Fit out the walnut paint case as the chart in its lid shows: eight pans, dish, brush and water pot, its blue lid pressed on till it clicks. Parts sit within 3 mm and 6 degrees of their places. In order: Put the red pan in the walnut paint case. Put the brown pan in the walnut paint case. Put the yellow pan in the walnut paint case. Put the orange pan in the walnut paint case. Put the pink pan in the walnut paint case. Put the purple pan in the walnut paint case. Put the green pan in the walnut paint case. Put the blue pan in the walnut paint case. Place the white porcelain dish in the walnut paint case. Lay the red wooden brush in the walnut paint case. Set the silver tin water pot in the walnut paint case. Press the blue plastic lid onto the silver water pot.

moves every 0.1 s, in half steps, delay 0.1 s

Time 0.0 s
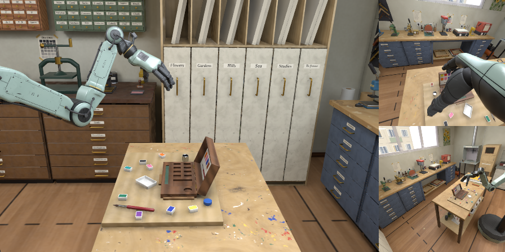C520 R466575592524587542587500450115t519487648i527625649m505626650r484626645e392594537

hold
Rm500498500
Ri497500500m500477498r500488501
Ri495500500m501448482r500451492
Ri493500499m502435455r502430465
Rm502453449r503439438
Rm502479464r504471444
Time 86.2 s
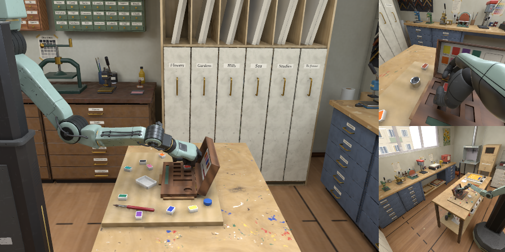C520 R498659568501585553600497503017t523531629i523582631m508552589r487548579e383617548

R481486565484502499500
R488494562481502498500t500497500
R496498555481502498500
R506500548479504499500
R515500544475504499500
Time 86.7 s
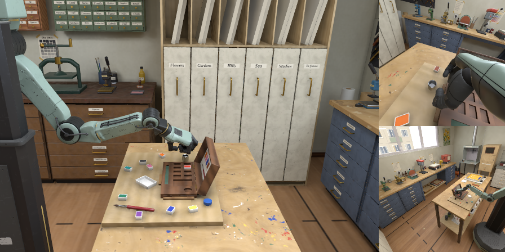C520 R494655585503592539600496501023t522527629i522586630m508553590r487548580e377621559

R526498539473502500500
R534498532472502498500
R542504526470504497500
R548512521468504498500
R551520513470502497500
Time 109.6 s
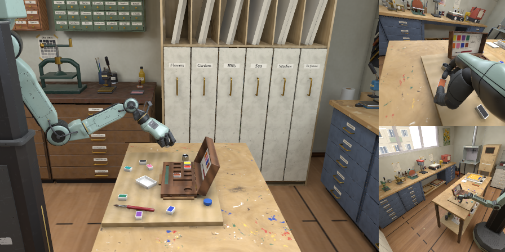C520 R474657609524592532580500440014t522533629i523578631m508553576r487550569e356630573

R519466533502472499500
R512474525500478500500
R507484514500488500500
R503494505502496499500
R501498502502498499500
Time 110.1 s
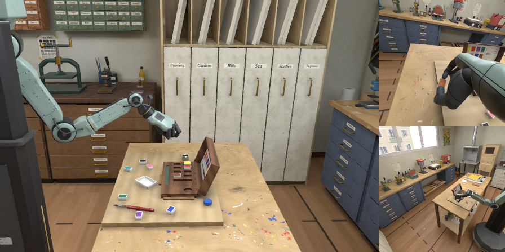C520 R477650616517592536590500457014t522533629i523578631m508554576r487552567e362628575

hold
hold
hold
B497500500
B490500500
B479500500
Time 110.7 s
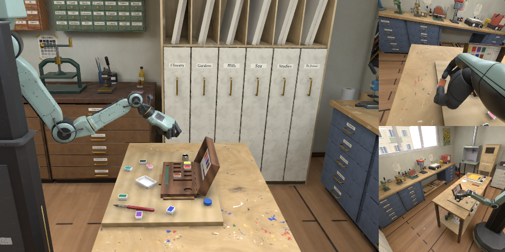C520 R477650615517591537591500458014t522533629i523578631m508554576r487552567e362628574

B468500500
B459500501
B452500501
R499498498 B448500501
B445500500
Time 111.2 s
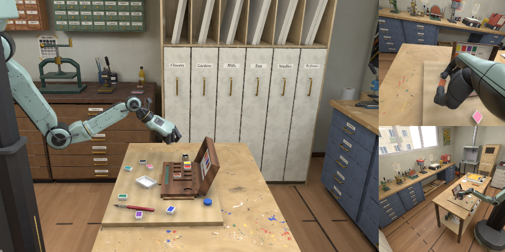C520 R478650597517591537591500457014t522533629i523578631m508554576r487552567e363628555

B444500500
B446500500
B450500501
B456500501
B465500500
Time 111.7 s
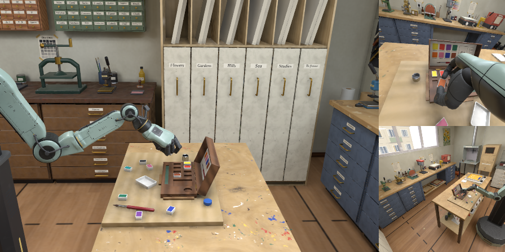C520 R479650566517591537591500458014t522533629i523578631m508554576r487552567e364628525

B475500500
B485500500
hold
hold
hold
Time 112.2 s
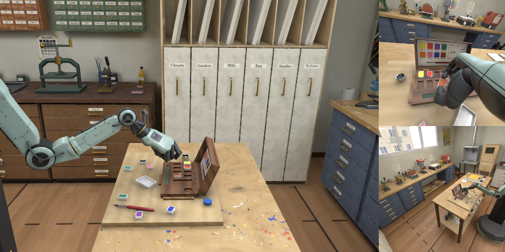C520 R479650554517591537591500458014t522533629i523578631m508554576r487552567e364628513

hold
hold
hold
hold
hold
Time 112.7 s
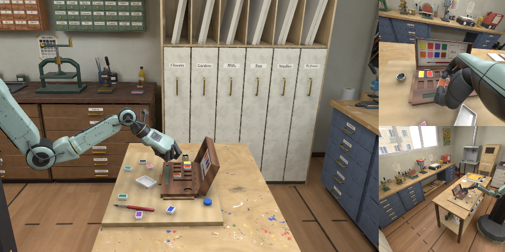C520 R479650555517591537591500458014t522533629i523578631m508554576r487552567e364628514

R501500502500498500500
R503500505500496500500
R507498514500488500500
R512498523500480500500
R518500531500474500500
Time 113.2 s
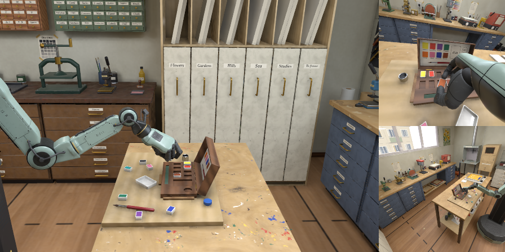C520 R480650557516591538593500462014t522533629i523578631m508554576r487552567e365627514

R521502539500470500500
R523508542500466500500
R522518540500466500500
R520532535502470499500
R517540530502476499500
